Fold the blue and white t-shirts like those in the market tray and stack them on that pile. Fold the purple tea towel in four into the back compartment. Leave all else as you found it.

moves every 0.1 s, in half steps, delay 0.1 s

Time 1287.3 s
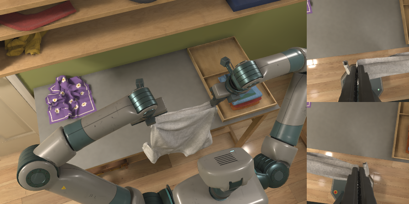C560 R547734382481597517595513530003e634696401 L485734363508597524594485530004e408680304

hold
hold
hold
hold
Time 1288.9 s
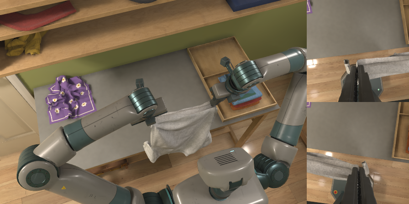C560 R547734382481597517595513530003e634696401 L485734363508597524594485530004e408680304

hold
hold
hold
hold
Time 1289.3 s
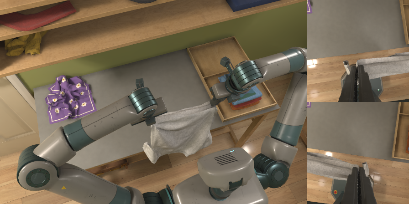C560 R547734382481597517595513530003e634696401 L485734363508597524594485530004e408680304

R502500496 L501502498
R500514496497498501500 L502516496497500501500
R501534494496498500500 L503534495496500500500
R504564493490498497500 L504564493492502498500
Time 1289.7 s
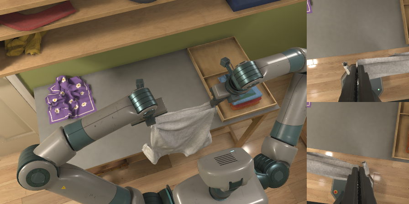C560 R547735381481597516594513530003e634696401 L485735363508597523594485530004e408681304

R505590491488498496500e506548528 L504588493488502496500
R505606491484498496500e508558531 L502608492487502495500
R504612493484496496500 L502614492486502497500
R503614495484496496500 L504614493486502497500e484536548
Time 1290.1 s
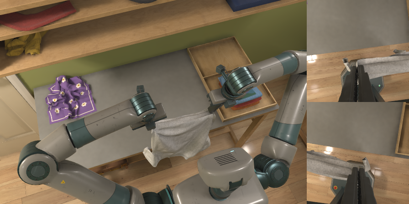C560 R548751381483598508594514530003e635705406 L485751363510598516594486530004e405686310

R502614496486496497500 L502614496486502497500e486538549
R501618498488498496500 L500616500488502496500e488542550
R501620503490498497500 L498620504490500497500e485546555
R499620506492500498500 L496620507493500496500e488548557
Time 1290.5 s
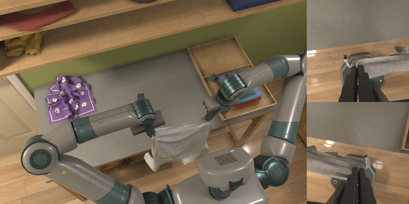C560 R548771381485599501594514531003e635717412 L485771363511599509594487531004e403692318

R496618512494500499500 L496620512495500497500
R496612516494500499500 L494612515495502497500
R494604520494498499500 L494604520494502499500
R491592531e502568514 L489590530
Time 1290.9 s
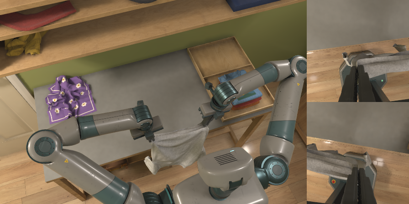C560 R547787383486599497594514531003e635727415 L485788365513599505594486531004e402698326

R486580545e501564512 L486582545498500499500
R480572564e500556509 L480572564
R476566580 L475568579
R471562595 L471562595
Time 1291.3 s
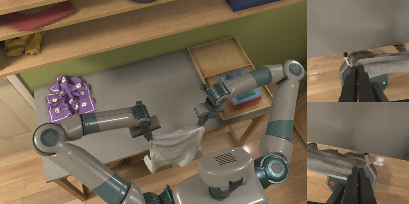C560 R544802392486599495594515531003e635740418 L482802375513599503594486531004e401709336

R468560605 L467558607e508550549
R467556611 L465554610e514546550
R467552611 L465552610e515542549
R469548608504502500500 L467548607504500502500e516542547
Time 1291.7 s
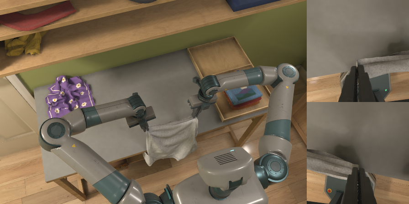C560 R539812410486599495594515531003e633748420 L477812392513599503594486531004e403717344

R468546605506502501500 L466544604506498501500e519542546
R469544603508502502500 L467542602508498502500e518540543
R467540602510500503500 L467540602510498503500e519538541
R467538602510500503500 L469538603510500503500e521540542
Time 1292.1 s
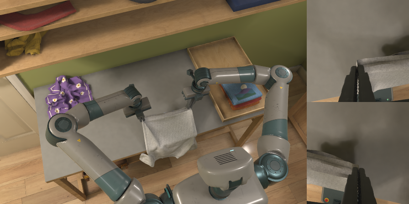C560 R534820427486599497594514531003e628753421 L472820409513599505594486531004e405723350

R468536605510502503500 L468536605510500503500e526540545
R468534605509502505500 L468536605510500503500
R467534607509502505500 L468534605510498503500
R467532607510502503500 L468534605510498503500
